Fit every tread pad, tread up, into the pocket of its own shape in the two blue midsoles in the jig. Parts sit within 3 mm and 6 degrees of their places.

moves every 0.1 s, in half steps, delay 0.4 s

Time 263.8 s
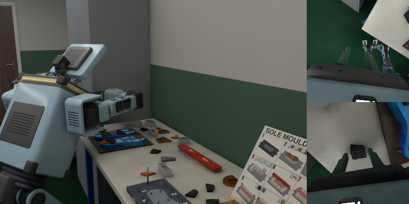C512 R416641711501600500520499402060e473583660 L355615722500600500566500425043e280572735

hold
hold
hold
hold
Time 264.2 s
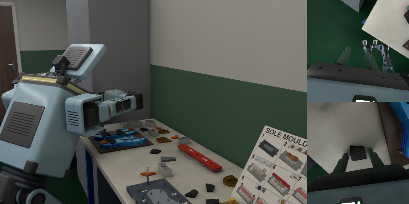C512 R416642712501600500520499402059e473583660 L355615722500600500566500425043e280572735

R500500500500500500495
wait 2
R500480500
R501456499500502500500
R507430493500510500500
R518420484500522500500e515450484
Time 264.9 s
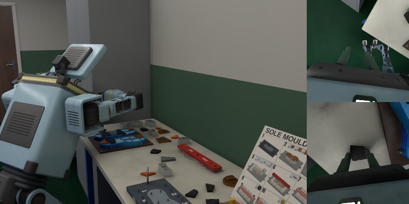C512 R416642712501600500520499402045e473583660 L355615722500600500566500425043e280572735

R535436465500544500500e535454465
R550466445499566499500
R561486433497580500500
R567494428499588501500
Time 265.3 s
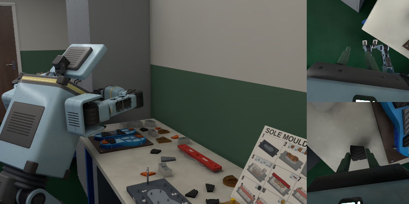C512 R417631710501600500515500401045e475576658 L355615722500600500566500425043e280572735

R570500425500592500500e560488418
R570500425499592499500e554490414
R568500426497592500500e549496411
R568502426497592500500e546496403
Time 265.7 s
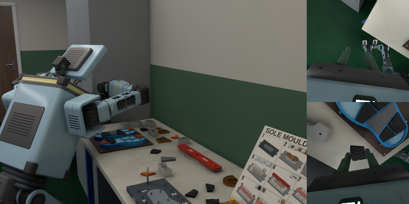C512 R428624698501600500464500407045e487573645 L355615722500600500566500425043e280573736

R570500425499592499500e538496400
R570498425499592499500e534500392
R570500425500592500500e524504391
R570500425500592500500
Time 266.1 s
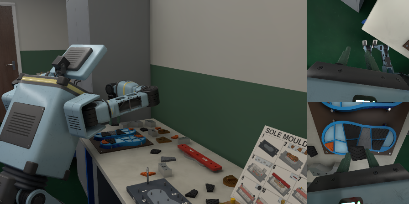C512 R443624682500600499413500451045e499571625 L355615722500600500566500425043e280573736

R568500426499590499500
R565502429499588499500
R558512439499578499500
R546524450500562500500
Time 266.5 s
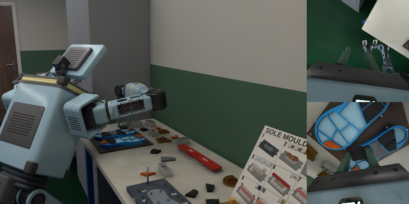C512 R457624668500600500401500510045e504571607 L355615722500600500566500425043e280572735

R528532469500538500500
R513534485500518500500
R504522496
hold
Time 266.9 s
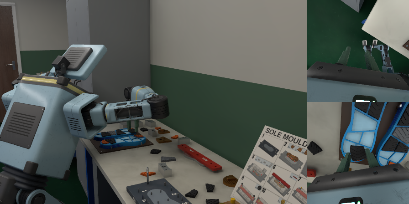C512 R471625653500600500427500568045e505576584 L355615722500600500566500425043e280573736

hold
hold
R499506499
R497512497
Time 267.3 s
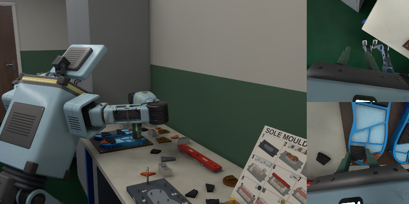C512 R475631648500600500441500581045e504579577 L355615722500600500566500425043e280573736

R499512499
R500508500
R500506500
R500504500
R500504500
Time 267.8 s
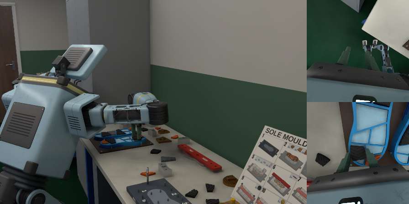C512 R475633648500600500441500581045e504580577 L355615722500600500566500425043e280573736

R500504500
R500504500
R500504500500500500510
R500502500500500500507
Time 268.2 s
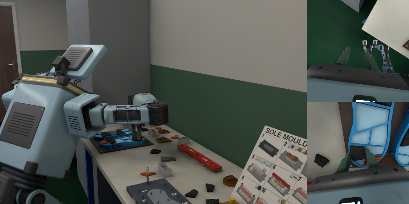C512 R475634648500600500441500581045e504580577 L355615722500600500566500425043e280573736

hold
hold
hold
hold
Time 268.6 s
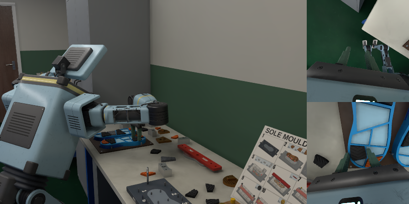C512 R475635648500600500441500581052e504581577 L355615722500600500566500425043e280573736

R500484500
R503466497500498500525
R515452484499492499500
R531450466499484499500
R552468444500474500500
R567488428500466500500
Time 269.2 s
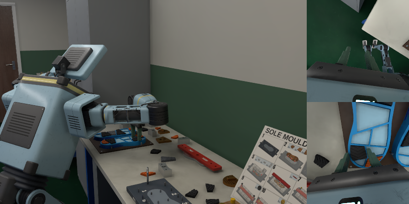C512 R475633648500600500441500581053e504580576 L355615722500600500566500425043e280573736

R574498418500462500500
R576504417499462499500
R565522429499466499500e459526429
R550536445499472499500e467526449 Le500504503
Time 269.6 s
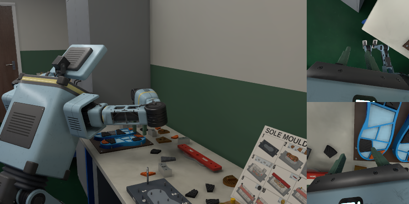C512 R483625639500600500429500571077e500582562 L355615722500600500566500425043e280573736

R531540466499484499500
R515534486500492500500
R503522494
hold
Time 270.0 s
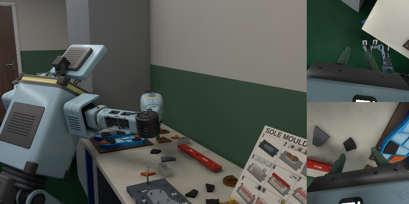C512 R497626624500600501415500552077e493586548 L355615722500600500566500425043e280573736

hold
hold
R499508501500500500482
R499516501
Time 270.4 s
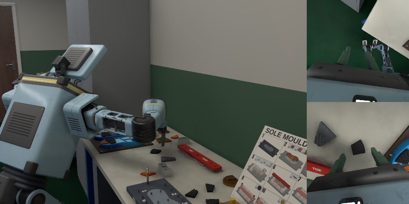C512 R501633620500600500410500544077e490588544 L355615722500600500566500425043e280573736

R500522500500502500500
R500526500
R500528500
R500526500
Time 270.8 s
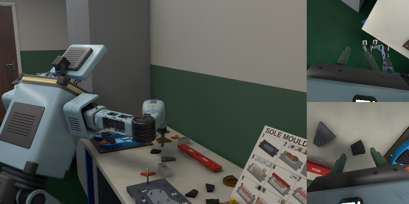C512 R501635620500600500410500545060e490588544 L355615722500600500566500425043e281573736

R500518500
R500512500
hold
hold
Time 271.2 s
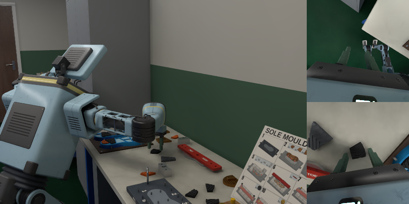C512 R501640620500600500411500545059e489588543 L355615722500600500566500425043e281573736

R500500500500500500483
hold
hold
hold
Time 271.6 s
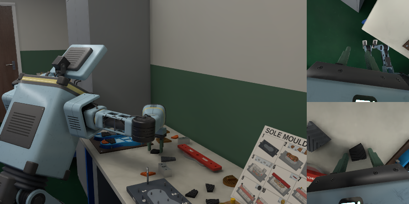C512 R501642620500600500411500545059e489588543 L355615722500600500566500425043e281573736

R500500500500500500494
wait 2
R499480501
R495456507500502500500
R483430526500510500500
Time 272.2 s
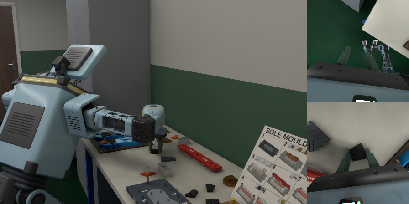C512 R501642620500600500411500545045e489588543 L355615722500600500566500425043e281573736

R471414548500516500500
R454420577500524500500
R441438598500530500500
R433466608500534500500e548456617
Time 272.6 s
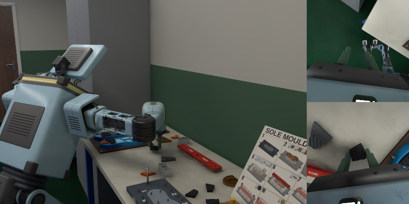C512 R499634622500600501412500548045e491587546 L355615722500600500566500425043e281573736

R430490610501536501500e536452625
R430500610501538501500
R432502612501538501500
R430502613501538501500
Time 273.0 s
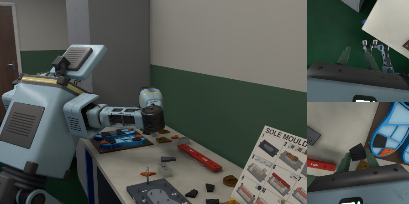C512 R487620641501600500425501566045e502579567 L355615722500600500566500425043e281573736

R430504613501536501500
R429504612501536501500e479474631
R433510608501536501500e468478625
R442530594503532500500e469494602
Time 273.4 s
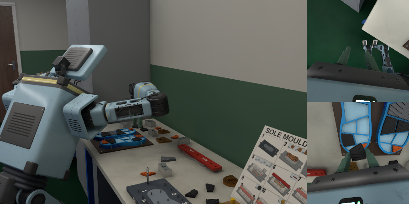C512 R474620662501600499443501582045e505573589 L355615722500600500566500425043e281573736

R456552573503524500500
R474554546503516500500
R491544522
R498524507
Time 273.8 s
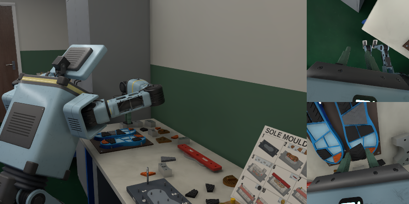C512 R459621686500600499467501594045e501567618 L355615722500600500566500425043e281573736

hold
hold
hold
R501506499
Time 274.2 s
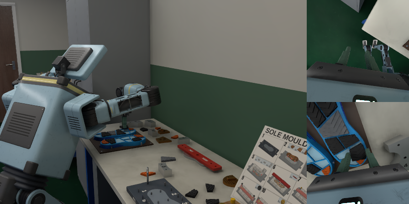C512 R453631694500600500476500597045e496571630 L355615722500600500566500425043e281573736

R501510499500502500500
R501510499
R501508499
R500506500
R500506500
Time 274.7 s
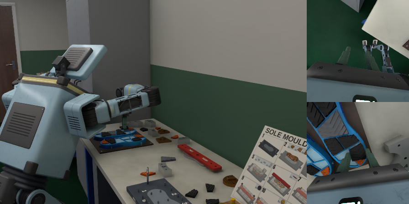C512 R453632694500600500476500597045e496571630 L355615722500600500566500425043e281573736

hold
R500504500
R500504500
R500504500499500501510
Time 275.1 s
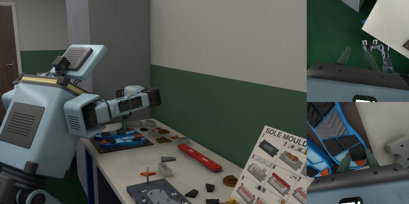C512 R454634694500600500477500597045e497572630 L355615722500600500566500425043e281573736

R500504500499500501507
hold
hold
hold
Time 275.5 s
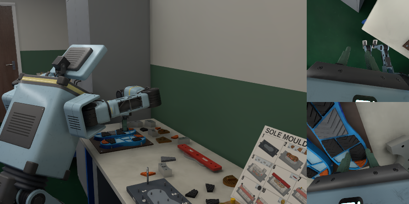C512 R454635694500600500477500597046e497573630 L355615722500600500566500425043e281573736

hold
R500482500
R504462504500498500514
R519450515501494499500
R536450527500490500500
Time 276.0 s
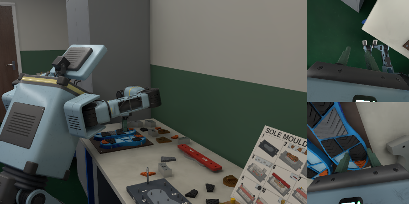C512 R454635694500600500477500597052e497573630 L355615722500600500566500425043e281573736

R560468545500486500500e493486510
R577488560499480499500
R589500567500476497500
R589508567501476499500
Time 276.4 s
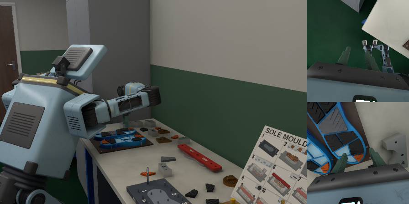C512 R458626697500600500473500596066e496570630 L355615722500600500566500425043e281573736

R577524557501480499500
R560540545501484499500
R536544527500490500500
R516536512e494512514
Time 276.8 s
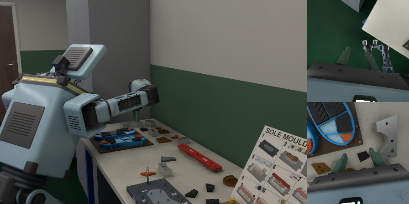C512 R475624711500600500457500590066e493571636 L355615722500600500566500425043e280573736

R507520505
R501506501501500499500
hold
hold
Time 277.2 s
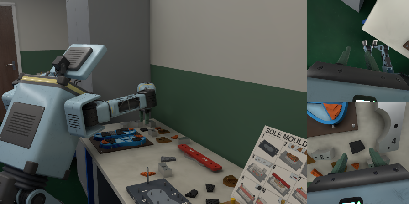C512 R484631718499600500450500587066e491576641 L355615722500600500566500425043e280573736

R500508500
R500514500
R500522500500502500500
R500526500
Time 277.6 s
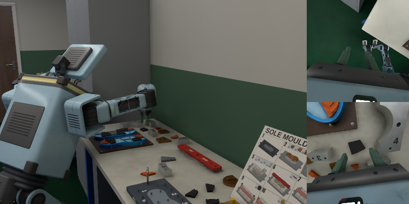C512 R484633718500600500450500587066e491576641 L355615722500600500566500425043e280573736

R500526500
R500524500500502500500
R500518500
R500510500
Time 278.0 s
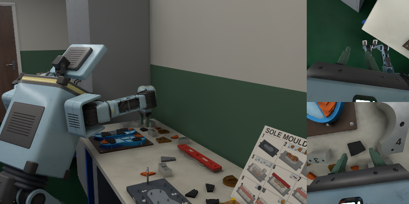C512 R484636718500600500451500587066e491578641 L355615722500600500566500425043e280573736

R500504500
hold
R500500500500500500483
hold
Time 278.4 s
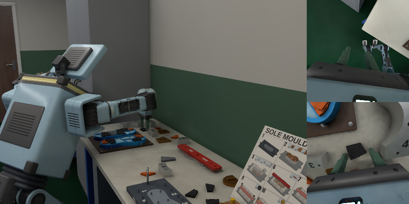C512 R484641718500600500452500588066e491580641 L355615722500600500566500425043e280573736

hold
hold
hold
R500500500500500500495
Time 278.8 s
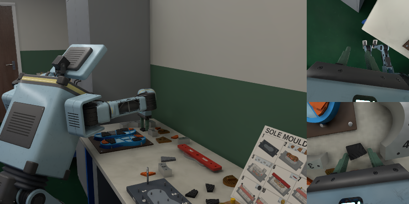C512 R484641718500600500452500588054e491581641 L355615722500600500566500425043e280573736

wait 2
R500480500
R500458500500498500500
R496434490500492500500
R488424475500484500500e511456476
R475438447500466500500
R462466421500446500500
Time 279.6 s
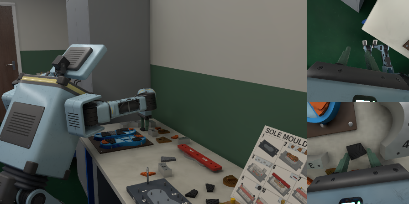C512 R484640718500600500452500587052e491580641 L355615722500600500566500425043e280573736

R453486402500434500500
R448496387499426501500e535498417
R445498385499422501500e529498416
R444498383499422501500e523502419
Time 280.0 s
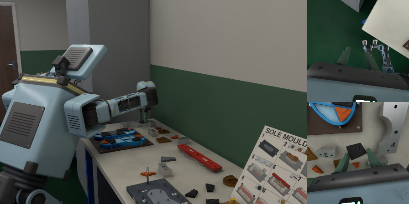C512 R481626712501600501440500580052e494572635 L355615722500600500566500425043e280573736

R444500383497424500500e517506427
R447502389499426501500e513510431
R454512403499434501500e510512440
R464526422499448501500e506516454
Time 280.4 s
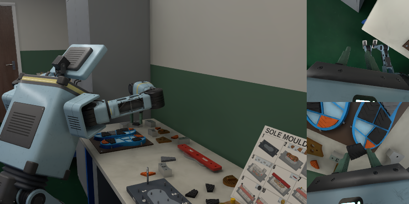C512 R470624686501600501405500531052e503572613 L355615722500600500566500425043e280573736

R476532454499468501500e504516475
R490534480499484501500e503516489
R496522493
hold
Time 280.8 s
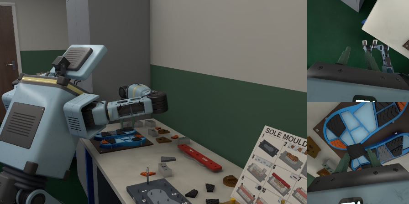C512 R459626663501600501402501480052e505574600 L355615722500600500566500425043e280573736

hold
R500500500
hold
R501506499
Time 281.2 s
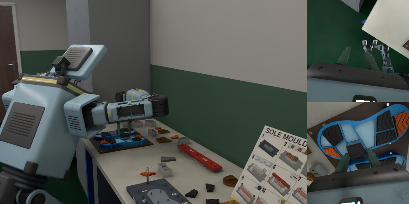C512 R457632658500600500405500469052e506577598 L355615722500600500566500425043e281573736

R500510497
R500510497
R500508500
R500506500
R500504500
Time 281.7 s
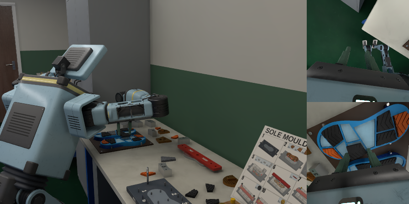C512 R457633658500600500405500469052e506577598 L355615722500600500566500425043e281573736

R500504500
R500504500
R500504500
R500504500500500500510
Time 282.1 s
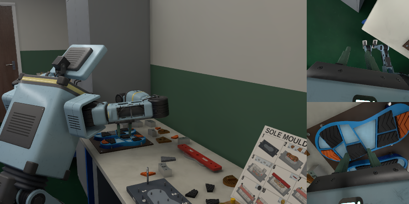C512 R457634658500600500405500469052e506578598 L355615722500600500566500425043e281573736

R500504500500500500507
hold
hold
hold
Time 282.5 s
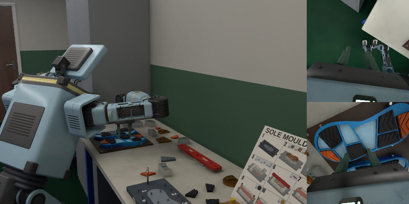C512 R457635658500600500405500469052e506578598 L355615722500600500566500425043e281573736

hold
R501478501
R508456503500498500509
R532448508500492500500
R559450517500486500500
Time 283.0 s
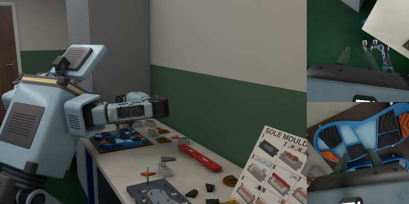C512 R457635658500600500405500469059e506578598 L355615722500600500566500425043e281573736

R590470524499478499500
R613490532499470499500e501502477
R626502534499466499500e501504486
R630502535501466499500e500504500
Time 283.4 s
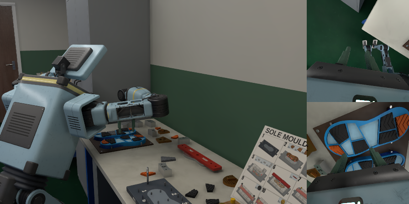C512 R462627659500600500406500465068e506576596 L355615722500600500566500425043e281573736

R633504535500466500500
R633502535500466497500
R632504537500466497500
R627506535500468497500
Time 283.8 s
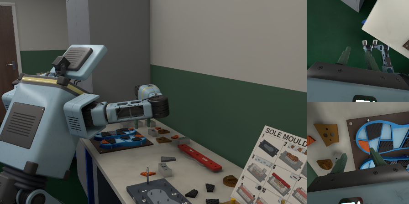C512 R490624667500600500418500443068e506576592 L355615722500600500566500425043e281573736

R612522530500472497500
R588536525500476497500e497506547
R556542516500484497500
R527540508500492497500
